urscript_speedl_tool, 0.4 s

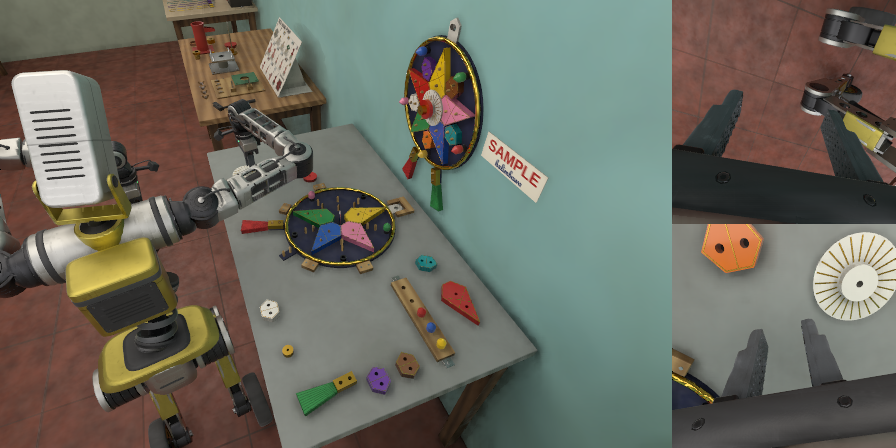R -307 803 1120, 0 100 0, -46 1 89, 31. L -612 807 881, 0 100 0, 46 0 -89, 70. Base. Camera 900, 0 70 71, 100 0 0

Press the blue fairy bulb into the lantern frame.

speedl(in_tool([0.000, 0.000, 0.000, 0.00, 0.00, 0.00]), a=5) # right
rq_move(183) # right
speedl(in_tool([0.000, 0.000, 0.000, 0.00, 0.00, 0.00]), a=5) # left
rq_move(93) # left
set_base([-0.234, 0.005, -0.114])
